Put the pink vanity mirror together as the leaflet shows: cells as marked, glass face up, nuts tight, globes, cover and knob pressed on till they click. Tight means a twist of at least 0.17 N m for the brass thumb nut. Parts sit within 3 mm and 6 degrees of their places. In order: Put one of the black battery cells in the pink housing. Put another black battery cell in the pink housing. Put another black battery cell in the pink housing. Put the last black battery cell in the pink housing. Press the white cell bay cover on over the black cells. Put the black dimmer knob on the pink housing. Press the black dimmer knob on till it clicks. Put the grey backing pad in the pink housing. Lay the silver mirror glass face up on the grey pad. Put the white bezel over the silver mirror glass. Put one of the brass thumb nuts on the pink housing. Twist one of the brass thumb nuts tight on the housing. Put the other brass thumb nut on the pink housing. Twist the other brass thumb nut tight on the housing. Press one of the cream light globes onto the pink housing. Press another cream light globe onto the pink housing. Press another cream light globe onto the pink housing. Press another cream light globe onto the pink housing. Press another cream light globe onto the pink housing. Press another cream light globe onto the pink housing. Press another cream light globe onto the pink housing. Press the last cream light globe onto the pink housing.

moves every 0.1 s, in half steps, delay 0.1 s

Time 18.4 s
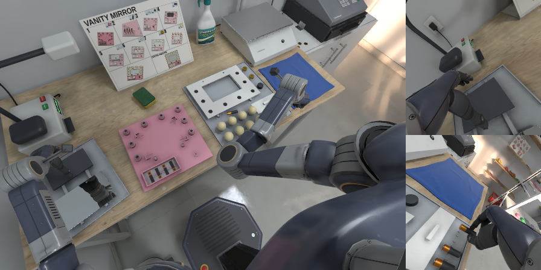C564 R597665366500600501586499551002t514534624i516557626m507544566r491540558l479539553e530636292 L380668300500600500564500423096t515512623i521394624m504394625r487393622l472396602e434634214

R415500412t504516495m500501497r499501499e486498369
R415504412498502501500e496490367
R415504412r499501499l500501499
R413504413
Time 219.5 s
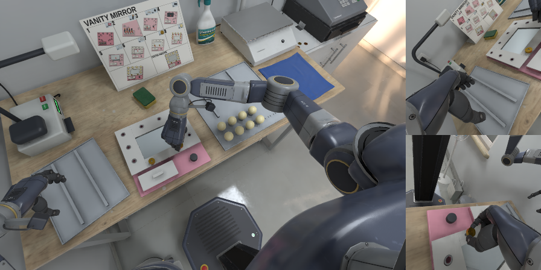C564 R484666319500600500474500404009t515530624i515563625m507545562r490543556l478541551e564614340 L402642268500600501518501402074t515498625i521409626m504409625r487408622l472406608e441631187

hold
hold
R502504499497500503500
R501512502496500506500
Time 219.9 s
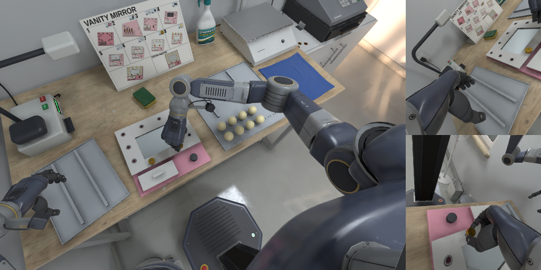C564 R484667319500600500474500404009t515530624i515563625m507545562r490543556l478541551e564614340 L402642268500600501518501402074t515498625i521409626m504409625r487408622l472406608e441631187

R501516502496500506500
R502514499
R502512499
R502510499
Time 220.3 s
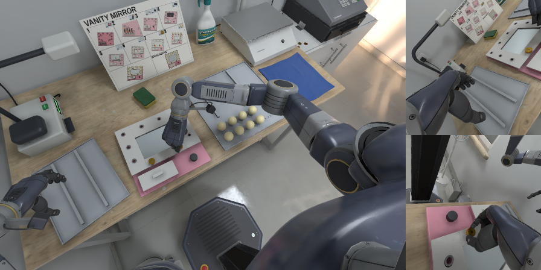C564 R484670319497600498474497404009t515530624i515563625m507545562r490543556l478541551e565617339 L402642268500600501518501402074t515498625i521409626m504409625r487408622l472406608e441631187

hold
Rt499510497i502489496l500501500
hold
R502500499
hold
R502500499500504500500
